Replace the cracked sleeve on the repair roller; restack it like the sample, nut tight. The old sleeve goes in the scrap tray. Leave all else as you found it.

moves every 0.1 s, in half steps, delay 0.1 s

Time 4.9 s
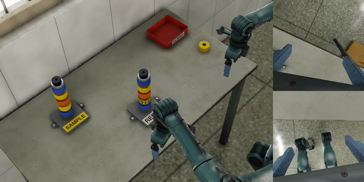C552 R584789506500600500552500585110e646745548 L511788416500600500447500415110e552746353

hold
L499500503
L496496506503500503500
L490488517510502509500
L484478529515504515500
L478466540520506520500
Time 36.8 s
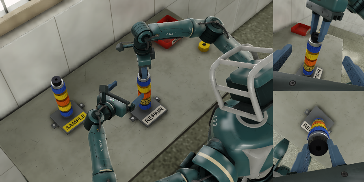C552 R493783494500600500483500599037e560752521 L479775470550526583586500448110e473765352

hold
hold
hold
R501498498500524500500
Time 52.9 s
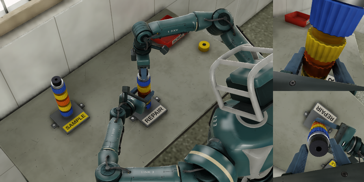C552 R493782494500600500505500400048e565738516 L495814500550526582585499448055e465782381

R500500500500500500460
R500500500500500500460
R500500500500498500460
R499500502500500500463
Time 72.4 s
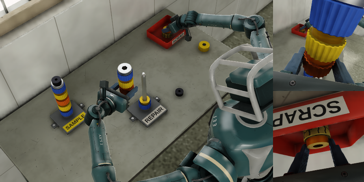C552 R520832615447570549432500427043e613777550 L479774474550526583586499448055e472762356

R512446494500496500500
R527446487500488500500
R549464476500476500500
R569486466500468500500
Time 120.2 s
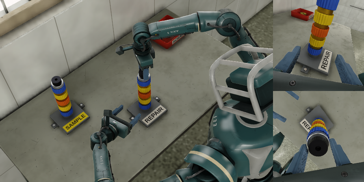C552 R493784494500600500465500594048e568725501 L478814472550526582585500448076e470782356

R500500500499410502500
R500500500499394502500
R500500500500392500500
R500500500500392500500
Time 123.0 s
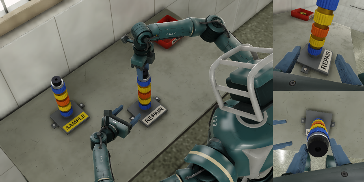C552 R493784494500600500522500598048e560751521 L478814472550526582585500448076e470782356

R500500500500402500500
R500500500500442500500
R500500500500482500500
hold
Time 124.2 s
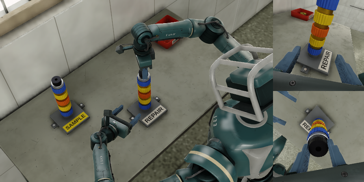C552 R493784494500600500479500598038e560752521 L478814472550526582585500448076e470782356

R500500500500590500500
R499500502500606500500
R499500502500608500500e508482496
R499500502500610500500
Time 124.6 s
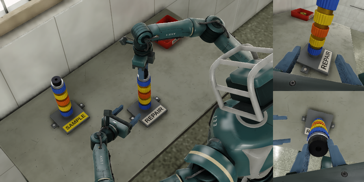C552 R493784493500600500550500587038e561750521 L478814472550526582585500448076e470782356

R499500502501610498500
R500500503501608498500
R500500503501608498500
R500500503501610498500
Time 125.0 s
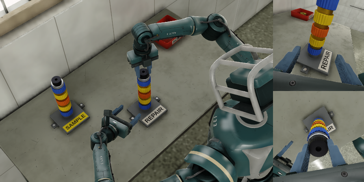C552 R493784493500600499594501533038e562748520 L478814472550526582585500448076e470782356

R500500503501610498500
R500500503501610498500e507478490
R502500501501610498500
R502500501501608498500
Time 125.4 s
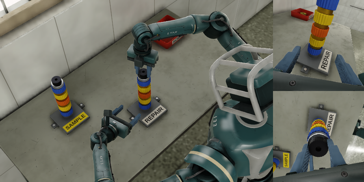C552 R493784493499600500582501443038e563743519 L478814472550526582585500448076e470782356

R502500501501608498500
R502500501500608497500
R502500501500608497500
R502500501500608497500e503478485
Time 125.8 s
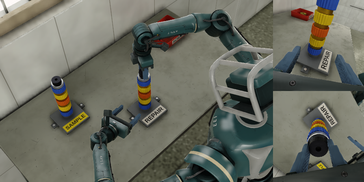C552 R493784494499600500525500403038e564741518 L478814472550526582585500448076e470782356

R502500501500610497500
R502500501500610497500
R502500501500610497500
R502500501498608499500
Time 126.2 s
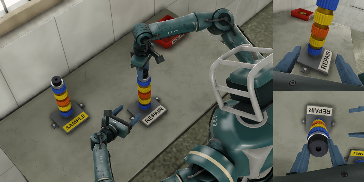C552 R493784494499600501446500416038e565737515 L478814472550526582585500448076e470782356

R502500501498608499500e504478481
R502500501498610499500
R500500500498608499500
R500500500500608500500
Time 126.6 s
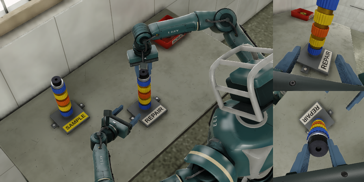C552 R493784494500600500400500493038e567731510 L478814472550526582585500448076e470782356

R500498500500608500500
R500498500500610500500
R500498500500608500500
R500498500500608500500e504478468
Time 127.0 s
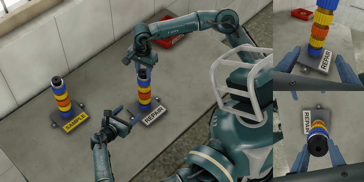C552 R493784494500600500427500568038e567727506 L478814472550526582585500448076e470782356

R500498500500598500500
R500498500501560498500
hold
hold
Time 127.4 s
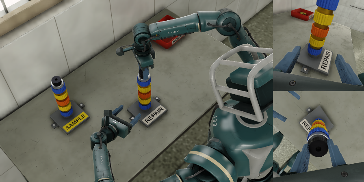C552 R493784494500600500466500594038e568725501 L478814472550526582585500448076e470782356

R502498501500500500510
hold
hold
hold
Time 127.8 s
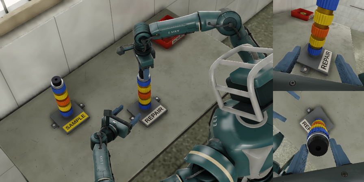C552 R493784494499600500466500594048e568725502 L478814472550526582585500448076e470782356

hold
R500502500501470498500
R500502500500426500500
R500500500498400499500
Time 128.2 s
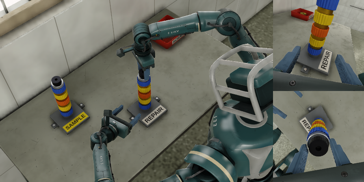C552 R493784494500600500450500587048e568725502 L478814472550526582585500448076e470782356

R500500500500394500500
R498500499500390500500
R500500500500390500500
R499500502499392502500
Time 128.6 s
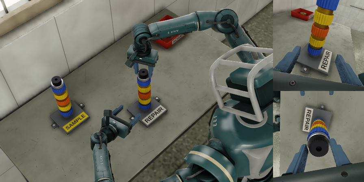C552 R493784494500600500401500514048e567731509 L478814472550526582585500448076e470782356

R500500500500392500500
R500500500500392500500e495516514
R500500500500392500500
R500500500500392500500
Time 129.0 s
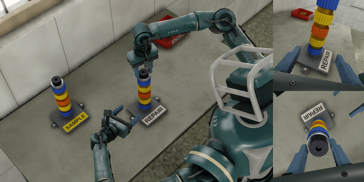C552 R493784494500600500422500437048e566735513 L478814472550526582585500448076e470782356

R500502500498390499500
R500500500498390499500
R500500500500392500500
R500500500499392502500e497512510
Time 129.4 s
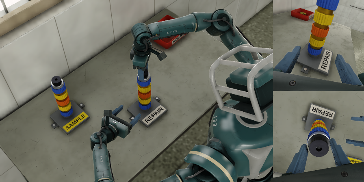C552 R493784494500600500494500400048e564739516 L478814472550526582585500448076e470782356

R500500500499392502500
R500500500500392500500
R500502500500390500500
R500500500500390500500
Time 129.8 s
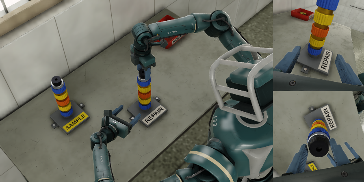C552 R493784494500600500569500427048e563743519 L478814472550526582585500448076e470782356

R500500500500390500500
R500500500500392500500
R500500500500392500500
R500500500498392499500e496510502
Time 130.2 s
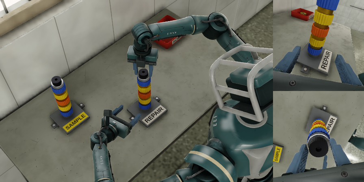C552 R493784494500600500600500502048e562747520 L478814472550526582585500448076e470782356

R500500500498392499500
R500500500500392500500
R500502500500390500500
R500500500500392500500
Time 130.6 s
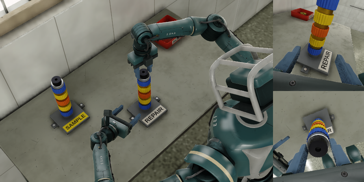C552 R493784494500600500567500575048e561750521 L478814472550526582585500448076e470782356

R500500500500392500500
R500500500500390500500
R500500497500390500500
R500500500500420500500
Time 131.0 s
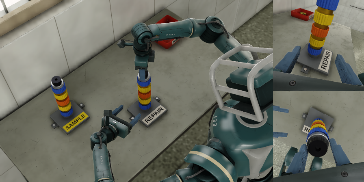C552 R493784494500600500490500600048e560753521 L478814472550526582585500448076e470782356

R500500500500464500500
hold
hold
R500500500500502500460
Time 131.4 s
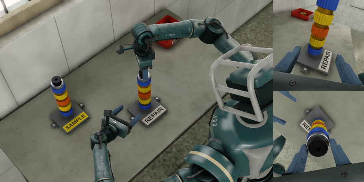C552 R493784494500600500474500597048e559753521 L478814472550526582585500448076e470782356

R500500500500500500460
R500500500500500500460
R499500502500500500463
R499500502500512500500
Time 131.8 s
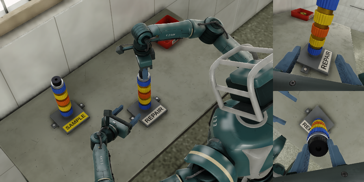C552 R493784494500600500474500597037e559753521 L478814472550526582585500448076e470782356

R499500502500550500500e504488498
R499500502500588500500
R500500500500608500500e512470494
R499500502500610500500
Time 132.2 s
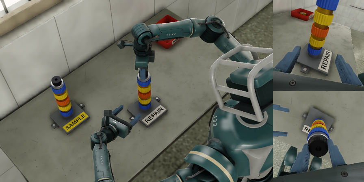C552 R493784493500600500530500595037e561749521 L478814472550526582585500448076e470782356

R499500502501608498500e509476491
R499500502501608498500
R499500502501610498500
R500500503501610498500
